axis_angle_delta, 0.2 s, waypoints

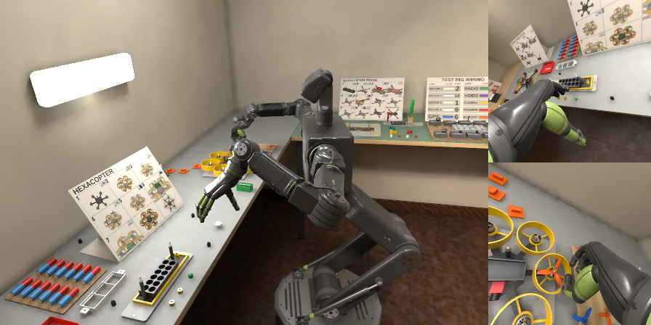R 423 -468 914, -2 3 -100, 76 -65 -3, 8, tips 18 31 106, 18 64 108, 6 44 74, -10 40 66, -21 39 60. L 401 398 1009, 0 -1 -100, -94 -35 1, 96, tips 15 12 123, 21 -106 124, 4 -106 125, -13 -107 122, -28 -104 102. Base. Camera 203 1358 1590, 10 -91 -39, -99 -8 -8

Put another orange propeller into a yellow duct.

right position: 0.1 -0.3 1.0; rotation: 0.02 -0.06 1.00 9.0; gripper: 0.8; thumb: 0.0 0.0 0.0; index: 0.0 -0.1 0.0; middle: 0.0 0.0 0.0; ring: 0.0 0.0 0.0; little: 0.0 0.0 0.0
left position: 0.0 0.0 0.0
base: 0.0 0.0 0.0
